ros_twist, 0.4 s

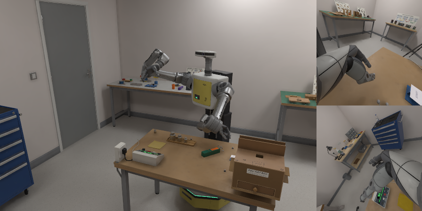R 626 -53 609, 51 73 -46, 72 -65 -23, 104, tips 9 -10 133, 25 112 135, 7 113 135, -11 113 131. L 114 306 88, 7 70 -71, 100 -10 0, 12, tips 15 -31 134, 17 -71 135, 7 -47 80, -11 -44 71. Base. Camera 1588 1406 962, -55 -77 -32, -81 58 -1

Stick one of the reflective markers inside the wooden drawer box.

right_twist: {linear: {x: 0.000, y: 0.000, z: 0.000}, angular: {x: 0.00, y: 0.00, z: 0.00}}
right_gripper: {position: 0.104}
right_thumb: {thumb_x: 0.000, thumb_y: 0.000, thumb_z: 0.000}
right_index: {index_x: 0.000, index_y: 0.000, index_z: 0.000}
right_middle: {middle_x: 0.000, middle_y: 0.000, middle_z: 0.000}
right_ring: {ring_x: 0.000, ring_y: 0.000, ring_z: 0.000}
left_twist: {linear: {x: -0.037, y: -0.010, z: -0.058}, angular: {x: 0.00, y: 0.00, z: 0.18}}
left_gripper: {position: 0.012}
left_thumb: {thumb_x: 0.000, thumb_y: 0.000, thumb_z: 0.000}
left_index: {index_x: 0.000, index_y: 0.000, index_z: 0.000}
left_middle: {middle_x: 0.000, middle_y: 0.000, middle_z: 0.000}
left_ring: {ring_x: 0.000, ring_y: 0.000, ring_z: 0.000}
cmd_vel: {linear: {x: 0.000, y: 0.000}, angular: {z: 0.000}}
